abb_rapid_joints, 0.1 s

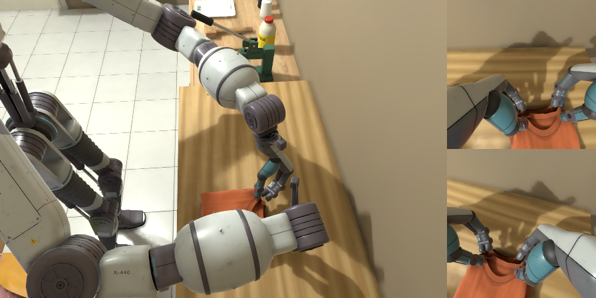R joints 42 44 -33 75 68 -85 25, 652 -371 74, -54 36 -76, 81 -2 -59, 16, tips 22 39 153, 30 76 154, 6 76 155. L joints 61 5 -72 72 53 -73 88, 645 -260 76, -43 -49 -76, -79 -20 57, 16, tips 21 -40 153, 30 -76 155, 6 -76 154. Torso joints 568. Base. Camera 495 -731 922, 4 60 -80, 100 -7 0
T_ROB_R: MoveAbsJ [42.2,44.2,-33.0,75.4,67.7,-84.9,24.6], vmax, fine, tool0;
T_ROB_R: g_MoveTo 16.4;
T_ROB_R: Set_thumb [21.5,39.4,153.1];
T_ROB_R: Set_index [29.9,75.8,154.5];
T_ROB_R: Set_middle [5.5,76.5,154.6];
T_ROB_L: MoveAbsJ [61.4,4.6,-72.2,71.7,52.9,-73.3,88.0], vmax, fine, tool0;
T_ROB_L: g_MoveTo 16.4;
T_ROB_L: Set_thumb [21.2,-39.6,153.3];
T_ROB_L: Set_index [29.9,-76.5,154.6];
T_ROB_L: Set_middle [5.9,-76.3,154.3];
Set_torso [568.2];
Set_base [0.0,0.0,0.0];

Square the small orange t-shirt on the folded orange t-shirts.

T_ROB_R: MoveAbsJ [43.2,43.4,-33.3,73.8,67.3,-85.0,24.0], vmax, fine, tool0;
T_ROB_R: g_MoveTo 15.9;
T_ROB_R: Set_thumb [21.6,39.9,153.3];
T_ROB_R: Set_index [29.9,75.9,154.5];
T_ROB_R: Set_middle [5.5,76.0,154.4];
T_ROB_L: MoveAbsJ [61.7,4.4,-71.9,70.6,53.2,-73.1,87.2], vmax, fine, tool0;
T_ROB_L: g_MoveTo 15.5;
T_ROB_L: Set_thumb [20.9,-40.1,153.2];
T_ROB_L: Set_index [29.8,-76.0,154.6];
T_ROB_L: Set_middle [5.9,-76.0,154.3];
